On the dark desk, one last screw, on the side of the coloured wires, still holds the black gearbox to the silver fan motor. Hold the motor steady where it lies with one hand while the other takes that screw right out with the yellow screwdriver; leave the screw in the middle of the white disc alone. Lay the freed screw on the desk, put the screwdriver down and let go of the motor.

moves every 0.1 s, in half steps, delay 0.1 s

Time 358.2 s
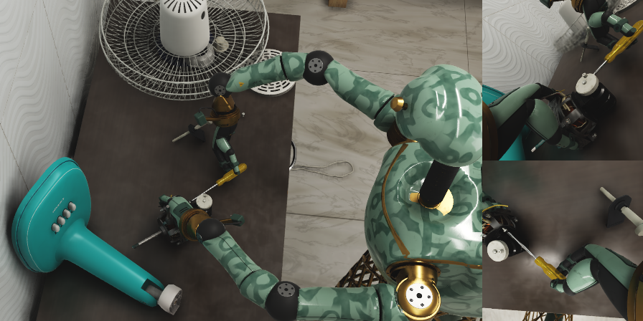C560 R504890468540541418467590529010t512526604i516549606m504549605e549833499 L475890438488599512560517422071t504501603i519416606m504419605e527838372

R502490494541502533500
R502490492549500538500e524442505
R502492490553500542500e516436487
R504492490553500544500
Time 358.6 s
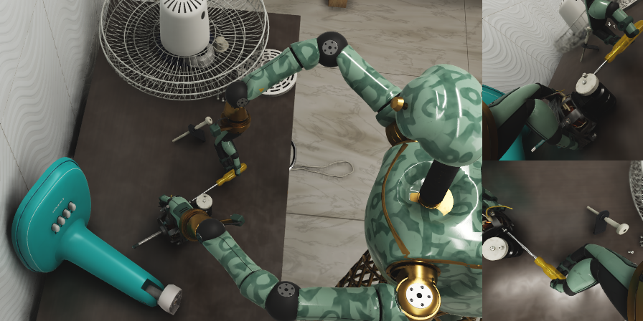C560 R504889468527571435449568553010t512526605i516549606m504549605e554821502 L475890438488599512560517422071t504501603i519416606m504419605e527838372

R506490488553500544500
R506492488549500540500
R506496490543500535500e480468437
R504498490535500529500
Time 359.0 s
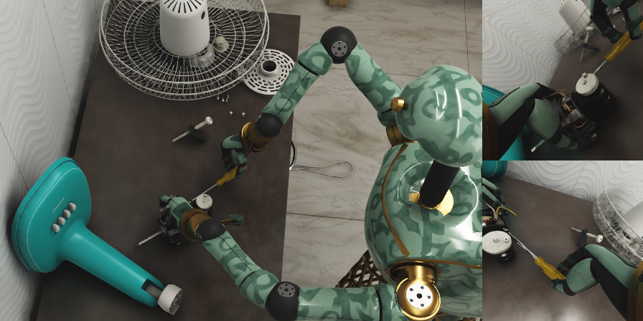C560 R505889468500595468435524572011t512526605i516549606m504549605e554806490 L475890438488599512560517422071t504501603i519416606m504419605e527838372

R502498492527500523500
R502498494516498513500
R500500494504498504500
R500500496
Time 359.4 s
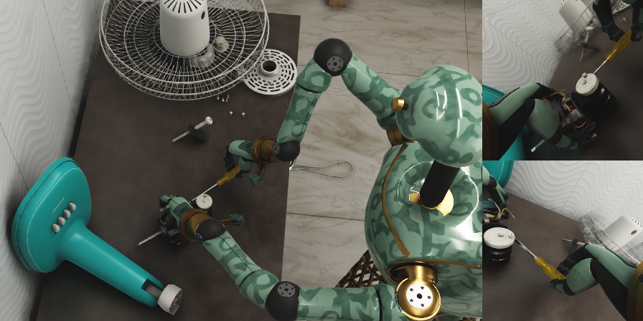C560 R505888468484598488433498574011t512526605i516549606m504549605e551804483 L475890438488599512560517422071t504501603i519416606m504419605e527838372

hold
hold
R502500498
R504500500
R504500500492500496500
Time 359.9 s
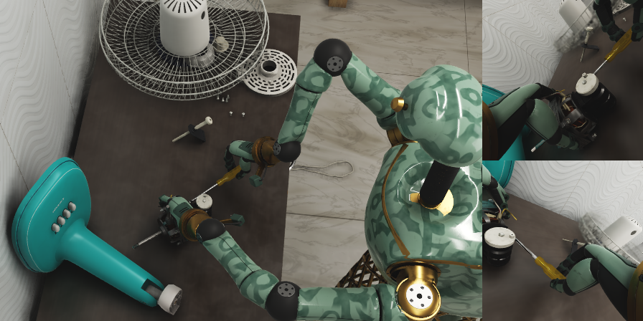C560 R505888468484598488433498574011t512526605i516549606m504549605e551804483 L475890438488599512560517422071t504501603i519416606m504419605e527838372

R502500502484500487500
R500502506475500477500
R498504506463500471500
R496502504457500467500e514532554
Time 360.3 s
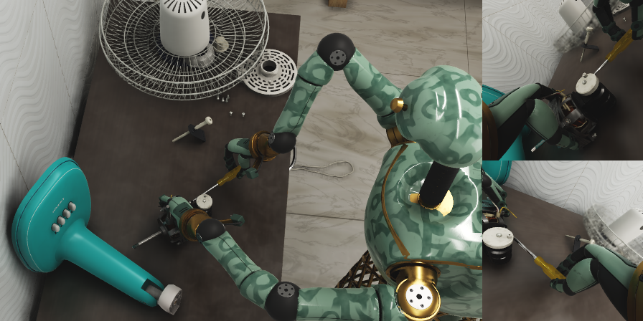C560 R505889468493597477433513573011t513526605i516549606m504549605e553804487 L475890438488599512560517422071t504501604i519416606m504419605e527838372

R496504504455500467500
R496506504453498464500
R496506504453498464500
R498506500455498465500
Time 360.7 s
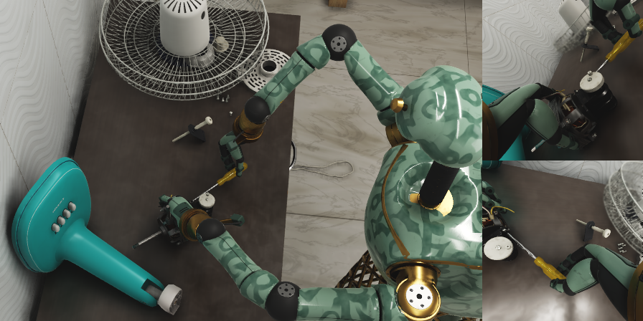C560 R505889469517582446442553562010t512526605i516549606m504549605e556814499 L475890438488599512560517422071t504501603i519416606m504419605e527838372

R500506500459498469500
R502506500463500473500
R502506500467500475500
R500504498473498479500t503518494i501488495m499497498
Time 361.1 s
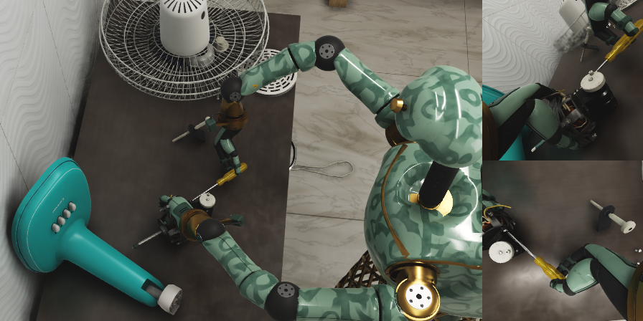C560 R505890468534555424459582540011t513526605i516549606m504549605e552827502 L475890438488599512560517422071t504501603i519416606m504419605e527838372

R500502498480500485500
R502502498490500492500
R502500498496500498500
hold
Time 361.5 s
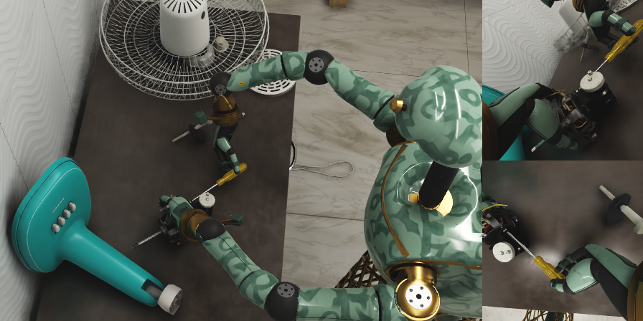C560 R505890468541537417469591526011t513526605i519549606m503549605e549835499 L475890438488599512560517422071t504501603i519416606m504419605e527838372

R502500498
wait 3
R504500498
Re500512502
hold
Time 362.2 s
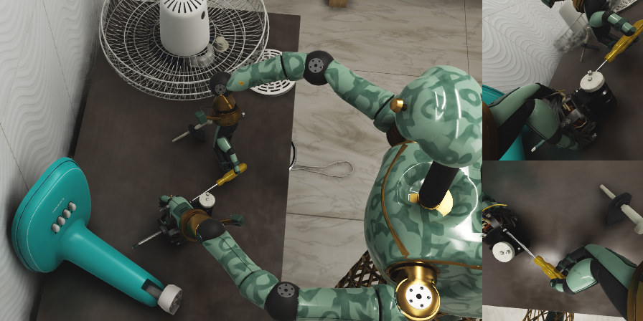C560 R505890468540537416469592526010t514526605i519549606m503549605e549835499 L475890438488599512560517422071t504501603i519416606m504419605e527838372

R504500500t501518494i498488496m500498500
hold
hold
Rm501496498
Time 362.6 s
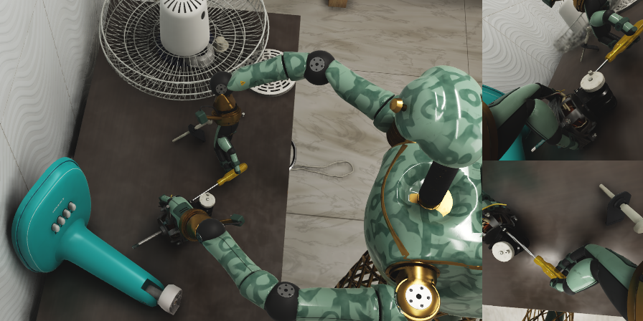C560 R505890468540537416469592526011t513527604i518550606m503550605e549836500 L475890438488599512560517422071t504501603i519416606m504419605e527838372

hold
Ri499486494
hold
hold
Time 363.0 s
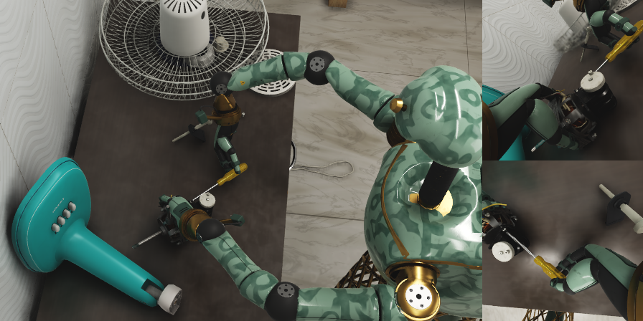C560 R505890469540537416469592526010t513527604i518550606m504550605e549836500 L475890438488599512560517422071t504501603i519416606m504419605e527838372

R500500496
hold
hold
R500498496
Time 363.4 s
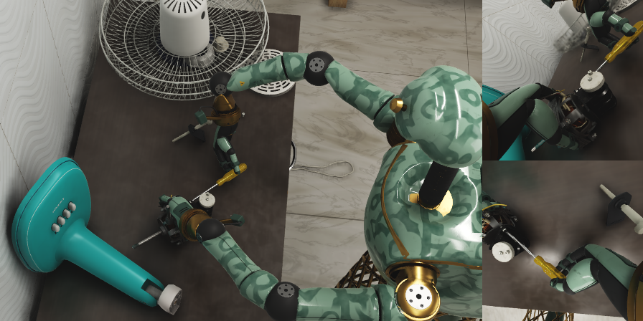C560 R505890468540537416469592526010t513527604i519550606m504550605e549836500 L475890438488599512560517422071t504501603i519416606m504419605e527838372

hold
R500500494
R498500494
hold
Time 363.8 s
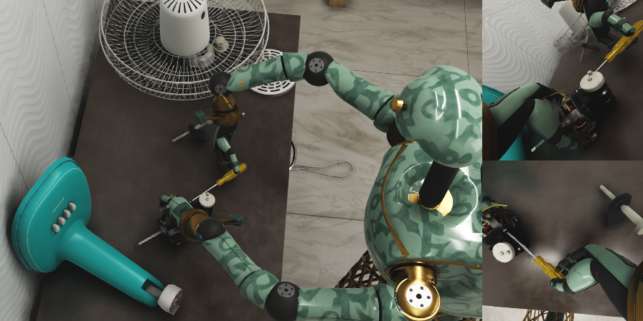C560 R505890468540537416469592526010t513527604i519550606m504550605e549836499 L475890438488599512560517422071t504501603i519416606m504419605e527838372

hold
hold
R500498494500500500500
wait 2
R500498494510500508500
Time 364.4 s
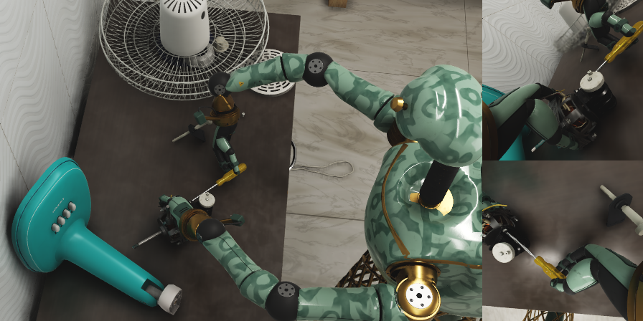C560 R505890468541537416469592526010t513527604i518550606m504550605e548836499 L475890438488599512560517422071t504501603i519416606m504419605e527838372

R500494494521500519500
R502492494533500527500
R502492492541500533500t503517495
R502490492549500538500
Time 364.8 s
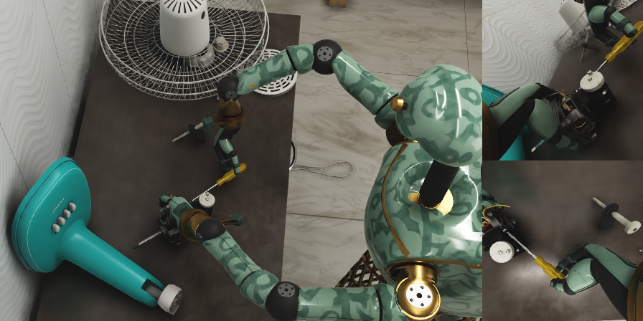C560 R505890468534558426457580542010t512527604i518550606m504550605e552830502 L475890438488599512560517422071t504501603i519416606m504419605e527838372

R504490492553502542500
R504490490553500544500
R506492488553500542500e495440458
R506494488549500540500e486454450
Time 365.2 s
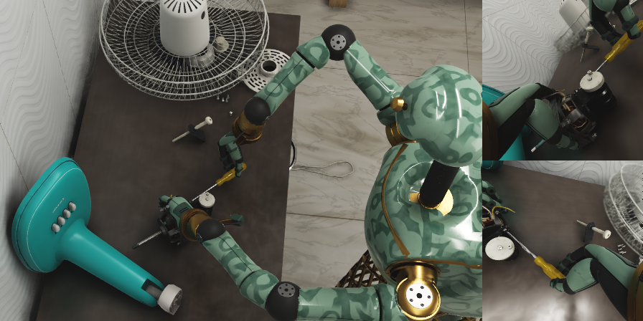C560 R505889468510589455438541567011t513526605i518549606m504550605e556815500 L475890438488599512560517422071t504501604i519416606m504419605e527838372

R504496488545500535500e478470447
R504496490535498529500
R502498492525498523500
R500500494516500513500
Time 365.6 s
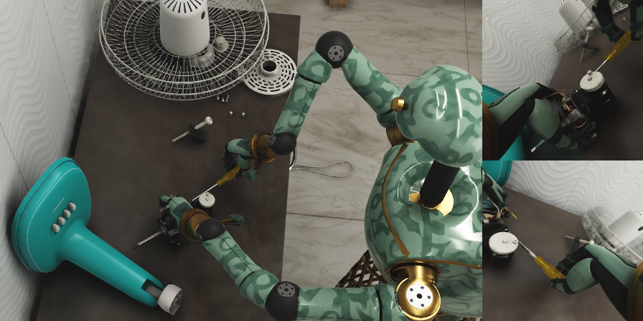C560 R505888468488598484433504574011t513526605i518549606m504549605e552808490 L475890438488599512560517422071t504501603i519416606m503419605e527838372

R498500494504500504500
R498500496490500494500
R496500500479498483500t504518494i499487495
R494502502469498475500
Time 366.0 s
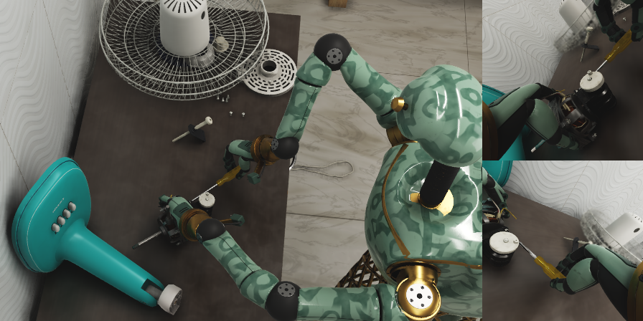C560 R505889468488598483433505574011t513526605i518549606m504549605e551808488 L475890438488599512560517422071t504501603i519416606m503419605e527838372

R494502502461500471500
R494502502457500469500
R494502500455498469500
R494504500455498469500
